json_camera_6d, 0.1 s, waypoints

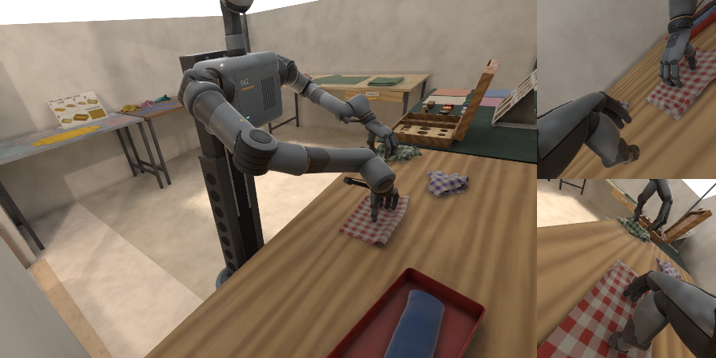R 375 108 905, 12 87 48, 61 -44 65, 70, tips 17 3 123, 27 90 125, 6 90 124, -16 90 121. L 450 -100 1070, 19 91 36, -59 -19 78, 40, tips 16 -18 123, 26 -75 125, 6 -75 124, -15 -75 121. Base. Camera 1379, -11 -88 -47
{"right": {"position": [0.375, 0.108, 0.905], "rotation": [-0.780, -0.217, 0.587, 0.615, -0.445, 0.651], "gripper": 0.070, "thumb": [0.017, 0.003, 0.123], "index": [0.027, 0.090, 0.125], "middle": [0.006, 0.090, 0.124], "ring": [-0.016, 0.090, 0.121]}, "left": {"position": [0.450, -0.100, 1.070], "rotation": [-0.782, 0.360, -0.508, -0.594, -0.185, 0.783], "gripper": 0.040, "thumb": [0.016, -0.018, 0.123], "index": [0.026, -0.075, 0.125], "middle": [0.006, -0.075, 0.124], "ring": [-0.015, -0.075, 0.121]}, "base": [0.000, 0.000, 0.000]}

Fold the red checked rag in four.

{"right": {"position": [0.375, 0.111, 0.906], "rotation": [-0.780, -0.218, 0.586, 0.614, -0.445, 0.652], "gripper": 0.050, "thumb": [0.017, 0.016, 0.123], "index": [0.026, 0.079, 0.125], "middle": [0.006, 0.079, 0.124], "ring": [-0.015, 0.079, 0.121]}, "left": {"position": [0.450, -0.100, 1.069], "rotation": [-0.780, 0.361, -0.511, -0.598, -0.188, 0.779], "gripper": 0.040, "thumb": [0.017, -0.018, 0.123], "index": [0.027, -0.075, 0.125], "middle": [0.006, -0.075, 0.124], "ring": [-0.016, -0.075, 0.121]}, "base": [0.000, 0.000, 0.000]}
